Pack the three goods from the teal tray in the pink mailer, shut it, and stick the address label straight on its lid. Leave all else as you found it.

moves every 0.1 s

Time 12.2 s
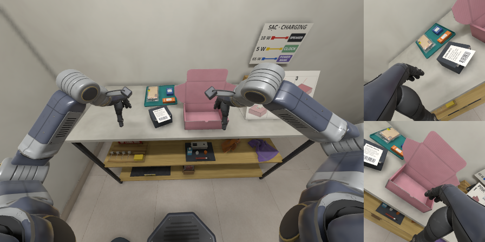C547 R540589338500600500495500600096t515488623i521606624m504606625r487607622l472604602e611570292 L437597346500600500505500400096t515512623i521394624m504394625r487393622l472396602e391590276

R500499499 L500499499
B503500498
B510499493
B520499487
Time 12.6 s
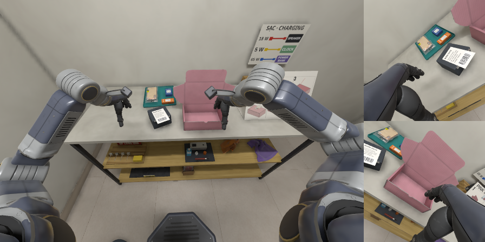C547 R540589339500600500495500600096t515488623i521606624m504606625r487607622l472604602e611570293 L437596347500600500505500400096t515512623i521394624m504394625r487393622l472396602e391590276

B530498481
R501502503 B539498476
B545497472
B549496468
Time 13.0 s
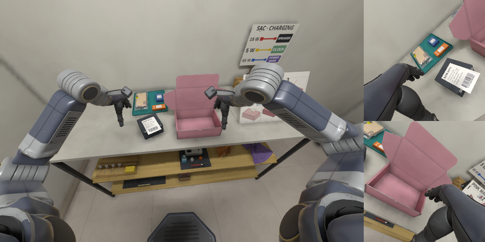C547 R540590339500600500495500600096t515488623i521606624m504606625r487607622l472604602e610570291 L437597347500600500505500400096t515512623i521394624m504394625r487393622l472396602e391590272

L501499498 B551496467
B551496467
B550496468
B547496470
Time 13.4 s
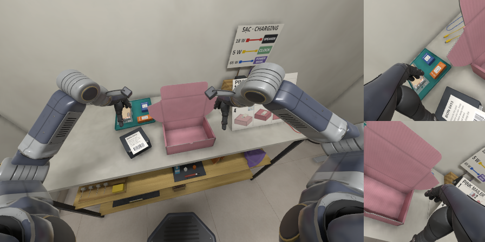C547 R540590338500600500495500600096t515488623i521606624m504606625r487607622l472604602e610570290 L437597346500600500505500400096t515512623i521394624m504394625r487393622l472396602e390590272

B541497473
B534498478
B525498483
B516499490
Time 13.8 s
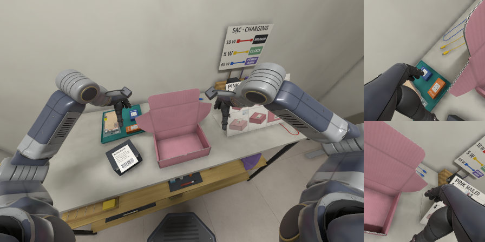C548 R540590337500600499495501600096t515488623i521606624m504606625r487607622l472604602e611570290 L437597346500600500505500400096t515512623i521394624m504394625r487393622l472396602e390589273

B506500496
hold
hold
hold
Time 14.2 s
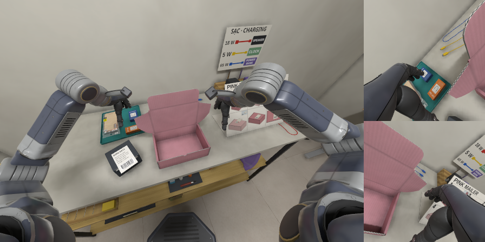C547 R540589338500600500495500600096t515488623i521606624m504606625r487607622l472604602e611570293 L437596346500600500505500400096t515512623i521394624m504394625r487393622l472396602e391590277

hold
hold
hold
hold
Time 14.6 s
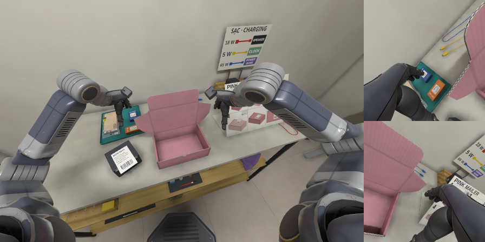C547 R540590338500600500495500600096t515488623i521606624m504606625r487607622l472604602e611570292 L437597346500600500505500400096t515512623i521394624m504394625r487393622l472396602e391590276

hold
R512502493504500500500 L496508505500494499500t500492501i500508501m500508500r500508500l500506503
R526505488508498501500 L492519513501488498500t500489501i500512501m500512500r500512500l500509505
R539509486510496500500 L490528518501485498500t500488501i500513501m500512500r500512500
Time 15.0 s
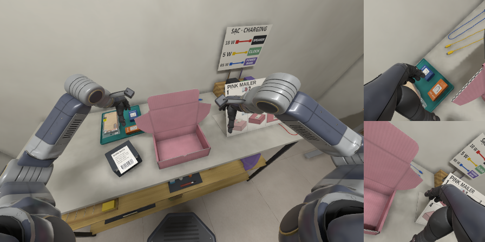C547 R548591335499600508492492599096t515488623i521606624m504606625r487607622l472604602e616574285 L435602350502600501517500402085t515503624i521404626m504403625r488402622l472402606e392592276

R547511487511493496500e527533433 L489534521501484497500t500492500m500506500r500506500
R549511491511490493500e518531428 L488537523502485495500t500489501i500504501r500506500l501505502
R545511495509488490500e508528436 L488539522503488495500t500497500i500502500m500503500r500503500l501501501
R535509498506489490500e501520454 L489539521502492495500t500491500i500504500r500504500l500504501
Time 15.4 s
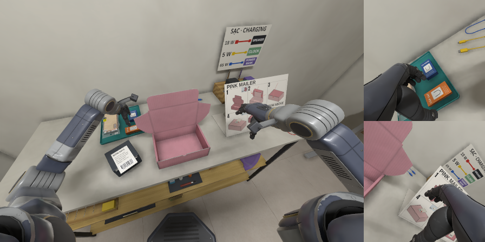C547 R568596334508597523476479595096t515488623i521606624m504606625r487607622l472604602e624588256 L430619361509600504537500407070t515494625i521410626m504408625r488409622l473406608e395601274

R525507501504492492500e499511471 L491537519502495494500t501480499i500510500m500506500
R513503501502496495500e499505487 L494529515502497495500t500499500i500499500m500501500
Re500501498 L496520509502498497500t500507500i500498500m500502500
L498510504t499513500
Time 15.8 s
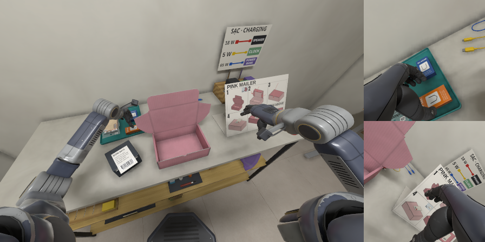C547 R574597334512596526469478593096t515488623i521606624m504606625r487607622l472604602e624591247 L428631367515599506541500409065t515491625i521412626m504411625r488410622l473413610e399607272

R500500498 Li500499499
hold
hold
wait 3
R499499498 L500498498
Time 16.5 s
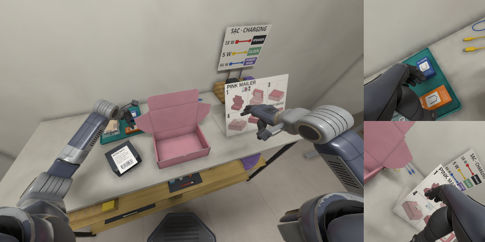C547 R574598334512596526469478593096t515488623i521606624m504606625r487607622l472604602e624591247 L427631367515599507541500409069t515495625i521411625m504411625r488410622l473413610e399607272

hold
R500499499
hold
hold
L500504499t500496500i500505500m500505500r500505500l500502500
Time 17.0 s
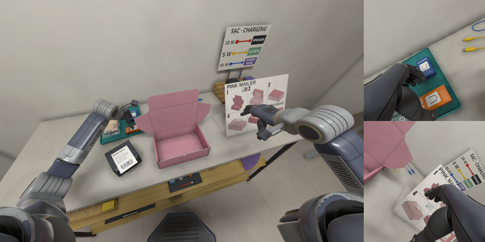C547 R573597334512596526469478593096t515488623i521606624m504606625r487607622l472604602e624591247 L428631367515599507541500409069t515495625i521411625m504411625r488411622l473413610e399607272

L500508500l500502500
L499509500r500505500l499501499
L499508500t500500499m500501500l499497498
L499509500t500495500i500504500m500502500l499496498
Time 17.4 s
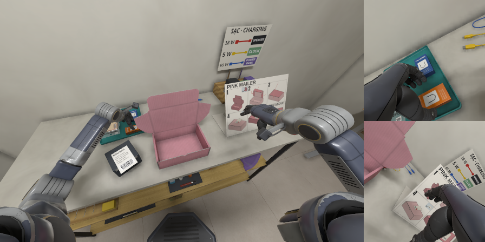C547 R573597334512596526469478593096t515488623i521606624m504606625r487607622l472604602e624591247 L427635367515599507541500409061t515492624i521416625m504416625r488416622l473418611e400609271

L500510500t500498500i500501500m500501500l499495498
L500515501l499497499e501503497
L499518501l499496499
L498512500
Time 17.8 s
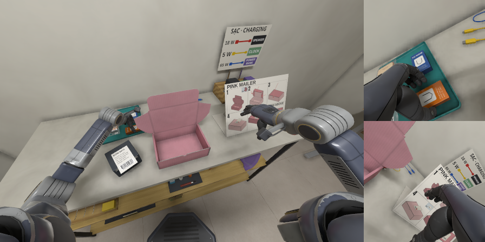C547 R573598334512596526469478593096t515488623i521606624m504606625r487607622l472604602e624591247 L427642368515599506541500409057t515489625i521417625m504417625r488416622l473417611e401611269

L499504500
hold
L500499500l500499499
L500500500l499497499
L500501499l499497499
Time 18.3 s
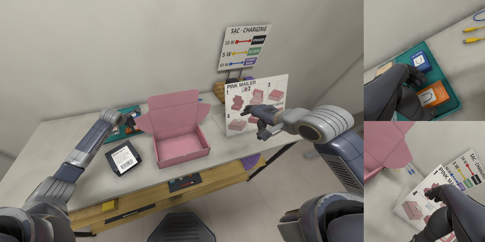C547 R573598334512596526469478593096t515488623i521606624m504606625r487607622l472604602e624591247 L427643369515599507541500409057t515489625i521417625m504417625r488416622l473417611e401611269

L500504499
L500505499
hold
hold
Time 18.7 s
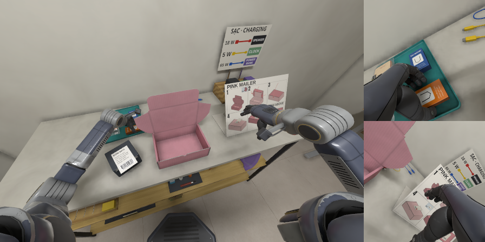C547 R573598334512596526469478593096t515488623i521606624m504606625r487607622l472604602e624591247 L427644369515599507541500409057t515489625i521417625m504417625r488416622l473417611e401612269

L499500499
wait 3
Lt500495500i500505500m500505500r500505500l499497498
Ll499497498
Li500505500m500505500r500505500l499497498
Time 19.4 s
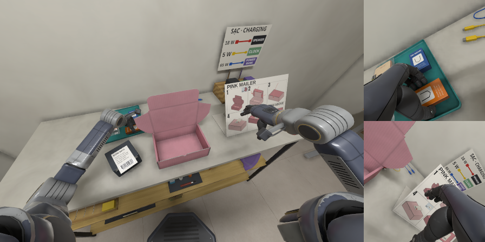C547 R573598334512596526469478593096t515488623i521606624m504606625r487607622l472604602e624591247 L427644369515599507541500409049t515486625i521421625m504421625r488420622l473417611e401612269

L500499499t500496500i500505500m500505500r500505500l499497498
Lt500496500i500505500m500505500r500505500l499497498
Lt500496500m500505500r500505500l499495498
Lt500501500i500501500m500505500r500505500l499492498
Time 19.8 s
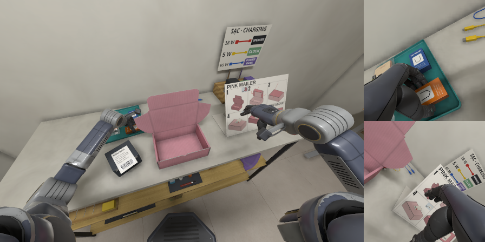C547 R573598334512596526469478593096t515488623i521606624m504606625r487607622l472604602e624591247 L427644369515599507541500409043t515483625i521426625m504426626r488426622l473417611e401612269

Lt500498500m500501500r500505500
Lt500493499i500502500
Lt500487498i500505499m500501499r500501500
L500492499t500487498r500501500
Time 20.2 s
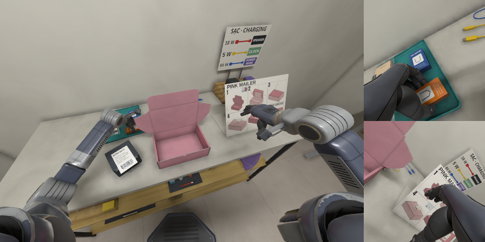C547 R573598334512596526469478593096t515488623i521606624m504606625r487607622l472604602e624591247 L427644368515599507541500409041t516482624i521426625m504426625r488428622l472410609e401612269

L500480498t500487498i500507499m500504499r500502499
L499469492500501500500
L499462481500502499500e488489497
L498464468499502499500e486492488
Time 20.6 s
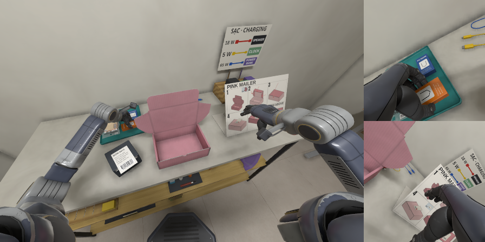C547 R573598334512596526469479593096t515488623i521606624m504606625r487607622l472604602e624591247 L427630363515599506539500408040t516482624i521426625m504427625r487428622l472410609e398609269

L497473457498503499500t499488498e488500479
L497480452498504498500e490505472
L497483450498504498500e492506470
L501484450498504499500e494506471
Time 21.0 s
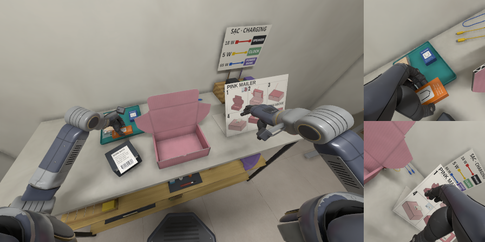C547 R574598334512596526469478593096t515488623i521606624m504606625r487607622l472604602e624591247 L426621342517598504534497406040t515482624i521426625m504427625r487428622l472410609e394610257

L507484451498505499500e497506475
L518486456499504499500e499505484
L531489464499503499500e501503498
L541494477e504500515
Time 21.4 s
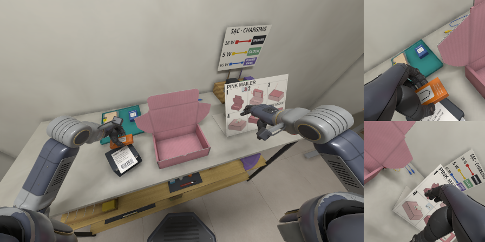C547 R574597334512596526469478593096t515488623i521606624m504606625r487607622l472604602e624591248 L437616325519598502529496404040t515482624i521426625m504427625r487428622l472410609e394612250

L549499490500501500500e508498531
L552502500500501501500e512496542
L551504506e517494546
L550505509501500500500e523493545
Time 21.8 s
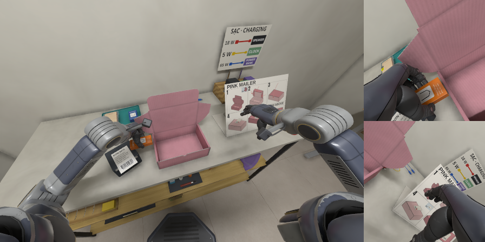C547 R573598334512596526469479593096t515488623i521606624m504606625r487607622l472604602e624591248 L459617326517598502529497404040t515482624i521426625m504427625r487428622l472410609e399610267

L551505509e528494544
L550504508501499501500e532494542
L549504508502499501500e535493538
L542504507502500501500
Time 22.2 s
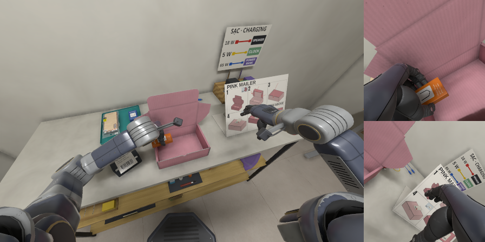C547 R573598334512596526469478593096t515488623i521606624m504606625r487607622l472604602e624591247 L481619331516599504530499405040t515482624i521426625m504427625r487428622l472410609e412607286

L531502505
L518500502
L506500500
hold
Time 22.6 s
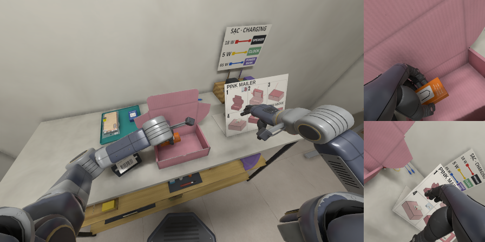C547 R573598334512596526469478593096t515488623i521606624m504606625r487607622l472604602e624591247 L488620332515599505530500404040t515482624i521426625m504427625r487428622l472410609e420606292

hold
hold
hold
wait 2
L498500499
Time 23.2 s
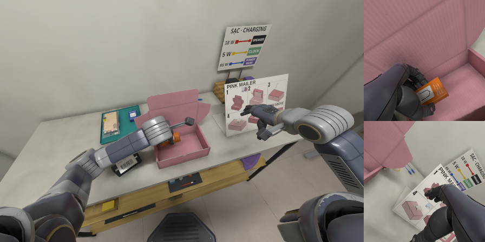C547 R573598334512596526469478593096t515488623i521606624m504606625r487607622l472604602e624591247 L488620332516599505530500404040t515482624i521426625m504427625r487428622l472410609e419606292

hold
hold
hold
L500510499500502500500
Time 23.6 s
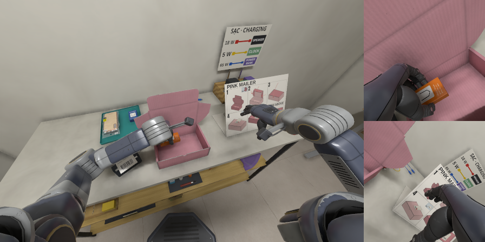C547 R573598334512596526469478593096t515488623i521606624m504606625r487607622l472604602e624591247 L487620332516599505529500404040t515482624i521426625m504427625r487428622l472410609e419606291

L500522499500504500500
L500529499501504500500e490511484
L499532499501503500500e491511483
L499532499e494512483
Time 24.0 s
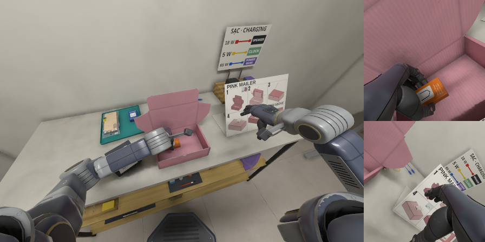C547 R573597334512596526469478593096t515488623i521606624m504606625r487607622l472604602e624591247 L488634332516599504524500403040t515482624i521426625m504427625r487428622l472410609e416612285

L499530499e496511485
L500525499
L500519499
L499510499
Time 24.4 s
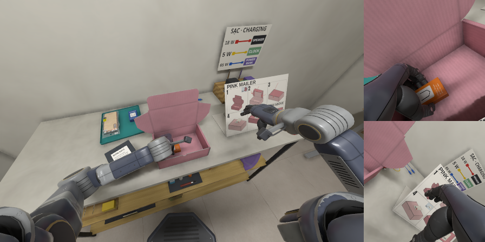C547 R573597334512596526469478593096t515488623i521606624m504606625r487607622l472604602e624591248 L488644332516599504524500403040t515482624i521426625m504427625r487428622l472410609e415616279

hold
hold
hold
L500498499t499494499i500503499m500502499r500501500
L500495499t501500500i500501500m500501500r500501500
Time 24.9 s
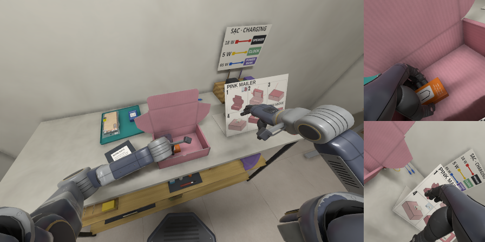C547 R573597334512596526469478593096t515488623i521606624m504606625r487607622l472604602e624591248 L488644332516599504524500403041t515482624i521426625m504427625r487428622l472410609e415616278

L499486499t500501500i500498500m500498500r500498500l500499499
L499475499t500502500i500497500m500497500r500497500l500497499
L499462499t500503500i500496500m500495500r500495500l500496498e504484520
L497454499t500508500i500492500m500491500r500490500l500493497e504480523
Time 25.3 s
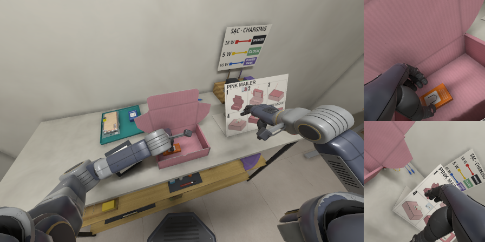C547 R573597334512596526469478593096t515488623i521606624m504606625r487607622l472604602e624591248 L487631333516599505524501403048t516485624i521423625m504423625r487424622l472408608e416612283

L487458495499499499500t500515500i500485500m500484500r500484500l500490496e497484513
L473468490499498499500t499521500i500478500m500478500r500480499
L460483487500496498500t500521499i500478499m500477500r500476500
L452496484500496498500t500514498l499493496e469510462
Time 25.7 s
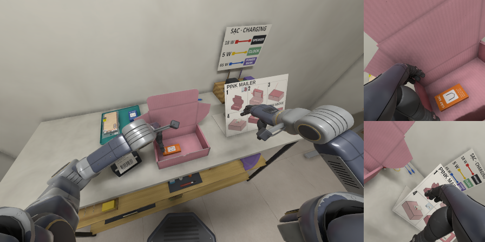C547 R573598334512596526469478593096t515488623i521606624m504606625r487607622l472604602e624591247 L474620328518598505528499404096t515509624i521397625m504398626r487398622l473401605e410609282

L449502483500496498500e468512452
L450503484500495498500e473512447
L450503488500495498500e479510445
L449503493499496499500e485507447
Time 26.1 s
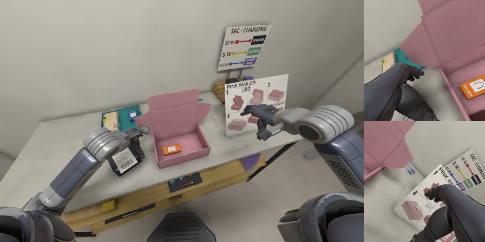C547 R573597334512596526469478593096t515488623i521606624m504606625r487607622l472604602e624591248 L452621322521598506535499406096t515512623i521395624m504394626r487393622l472399604e399614259

L450504503499496499500e490503458
L453504515500496500500e492499474
L461504528500497501500e492493496
L470504539500498501500e493489513
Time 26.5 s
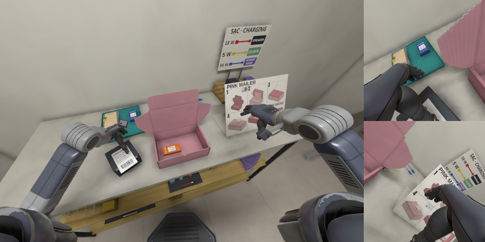C547 R574597334512596526469478593096t515488623i521606624m504606625r487607622l472604602e624591248 L433623331521598506539498408096t515512623i521395624m504394626r487393622l472399604e395614247

L479505546500499502500e495487526
L486504549500499502500e497485533
L491503550500500502500e499484536
L492503550501500503500e502483536
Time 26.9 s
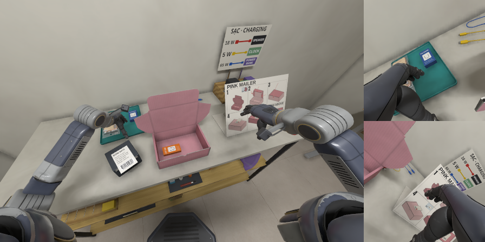C547 R573597334512596526469478593096t515488623i521606624m504606625r487607622l472604602e624591248 L426625353518598505539497408096t515512623i521395624m504394626r487393622l472399604e393607260

L493503550501500503500e505483536
L493503550501500503500e509483536
L493503550e512483536
L493504550500500502500e514481536
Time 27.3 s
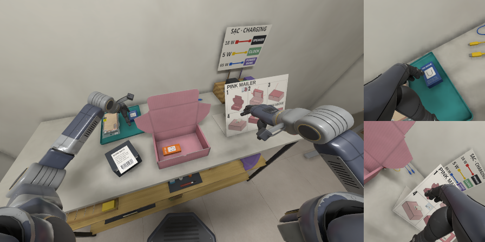C547 R574598334512596526469478593096t515488623i521606624m504606625r487607622l472604602e624591247 L422627375515599505539498408096t515512623i521395624m504394626r487393622l472399604e396599276

L493503549500500503500e518480536
L493502547501500503500e521481534
L495502537e519484527
L498501525
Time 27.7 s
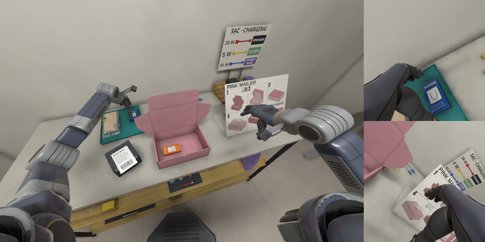C547 R573598334512596526469479593096t515488623i521606624m504606625r487607622l472604602e624591247 L419629394512599504539499408096t515512623i521395624m504394626r487393622l472399604e403591290

L499500512501500501500
hold
L500499499
hold
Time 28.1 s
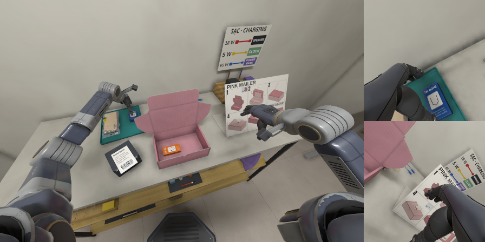C547 R574598334512596526469478593096t515488623i521606624m504606625r487607622l472604602e624591247 L419629396511599504539500408096t515512623i521395624m504394626r487393622l472399604e405590292

L500501499m500501500r500501500
L501509499500499501500
L501519499
L501525499500500502500
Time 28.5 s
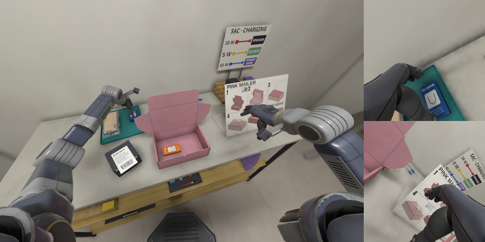C547 R573598334512596526469478593096t515488623i521606624m504606625r487607622l472604602e624591247 L419635396510599504539500408096t515512623i521395624m504394626r487394622l472399604e406592292

L501526499500500502500
L501523499
L500517499
L500509499500500501500
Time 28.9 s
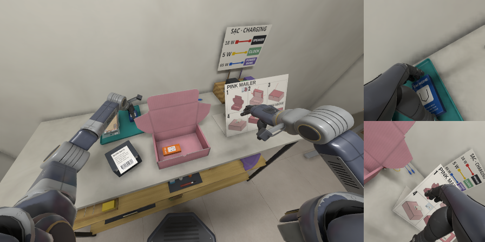C547 R573598334512596526469478593096t515488623i521606624m504606625r487607622l472604602e624591247 L419644396508600504539500408096t515512623i521395624m504394626r487394622l472399604e409596292

hold
L500499499
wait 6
Lt500495501i500505501m500504500r500504500l500505503
hold
L500499499t500494501i500506501m500504500r500504500
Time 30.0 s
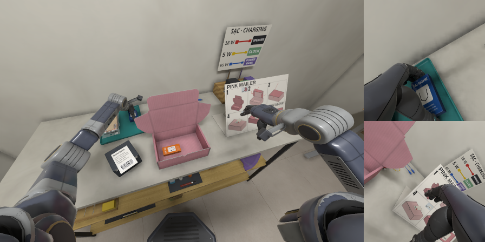C547 R573598334512596526469478593096t515488623i521606624m504606625r487607622l472604602e624591247 L419644396508600504539501408095t515508624i521399625m504397626r487397622l472402606e409596292

Lt500493501i500505500m500504500r500504500l500503501
Li500505500m500504500r500504500l500502501
Lt499499500i500499500m500504500r500504500l500502501
Lm500505500r500504500l500509502
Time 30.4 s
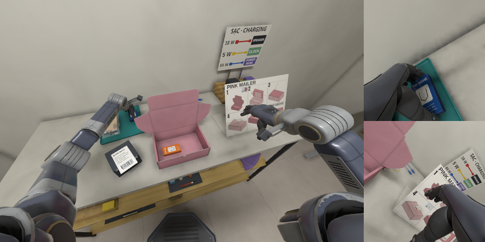C547 R573598334512596526469478593096t515488623i521606624m504606625r487607622l472604602e624591247 L419644396508600504539501408089t515505624i521401625m504402625r487402622l472406607e409596292

Lm500500499r500504500l500503501
Lt500494501i500504500r500505500l500498499
Lt500488502i500507501m500499500r500499500
Lt500485502i500508501m500503501r500501500
